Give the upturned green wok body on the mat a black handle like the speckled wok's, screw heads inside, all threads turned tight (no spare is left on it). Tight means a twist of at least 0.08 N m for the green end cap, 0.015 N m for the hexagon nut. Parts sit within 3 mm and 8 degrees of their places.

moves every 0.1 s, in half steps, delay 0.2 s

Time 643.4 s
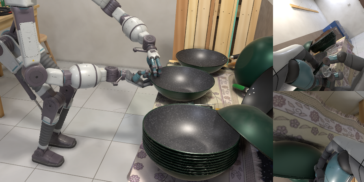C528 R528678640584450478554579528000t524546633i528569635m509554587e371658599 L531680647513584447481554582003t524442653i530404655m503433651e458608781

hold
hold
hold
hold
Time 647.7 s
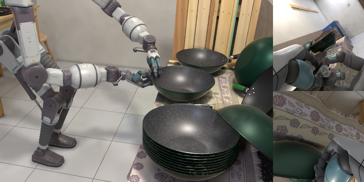C528 R529678640584450478554579528000t525546633i528569635m509555582e371658598 L531680647512584448481554582011t523442653i530389655m502432652e458608781

Lt500507502m500501500
Lt501509502m500501500
Lt501510503m500500499
Lt500508502
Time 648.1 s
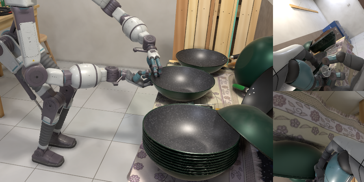C528 R529678640584450478554579528000t525546633i528569635m509555582e371658598 L531680647513584447481554582017t523447654i530389655m502432652e458608781

Lt498507501
Lm500501500
hold
Lt499506500
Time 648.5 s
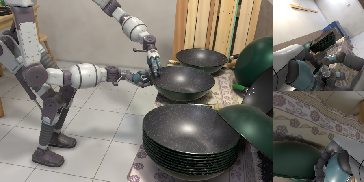C528 R529678640584450478554579528000t525546633i528569635m509555582e371658599 L531680647512584447481554582024t522455655i530389655m502431652e458608780

Lt499507501
Lt499508501
Lt499509501
Lt499508501
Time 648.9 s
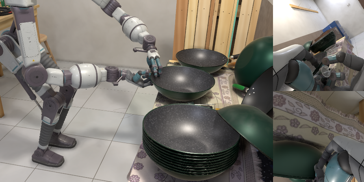C528 R529678640584450478554579528000t525546633i528569635m509555582e371658599 L531680647513584447481554582028t521459655i530389655m502431652e458608781

L505500503t499508501
L511498506t499508501
L514492509t500507500
L515486513
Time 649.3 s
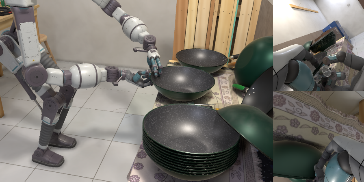C528 R529678640584450478554579528000t525546633i528569635m509555582e371658598 L532680648512584448481554582037t519467656i530389655m502432652e458608780

Rt500503499 L511478516t500502499
Rt500502499m500500499 L505470517t499502499
L498466519
L494462520t499502499
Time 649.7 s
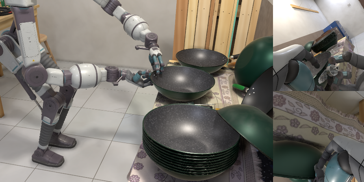C528 R529678640584450478554579528000t525547633i528569635m509555582e371658599 L535675651513584448481554582041t519471656i530389655m502432652e459605783

L494454522e500462531
L495444524t500502499e502454532
L500438518t500502499e504454530
Ri500497499 L504440511t499503499e506460521
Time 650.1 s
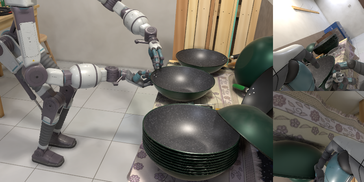C528 R529678640584450478554579528000t525547633i528569635m509555581e371658598 L534665656513584448481554582042t518473655i530389655m502432652e458597789

L505462505t499504499e506476511
Lt499505499
Ri500498499 Lt499506499
Lt499505499
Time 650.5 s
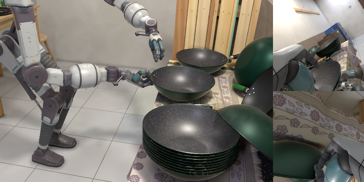C528 R529678640584450478554579528000t525546633i527569635m509555581e372658598 L534657657513584448481554582047t517477654i530389655m502432652e460592792

Li500499500
Lt500505500i498497500m502503497
Lt501513502i496491500m505513483
Lt503524501i493488500m507517461
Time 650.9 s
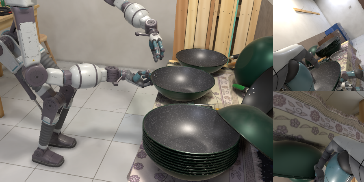C528 R529678640584450478554579528000t525546633i527569635m509555581e371658598 L534657657512584448481554582052t517483653i530388655m502433651e459592792

Lt504526499i493486498m506510451
Lt504519498m502503464
Lm499497480
Li500498499
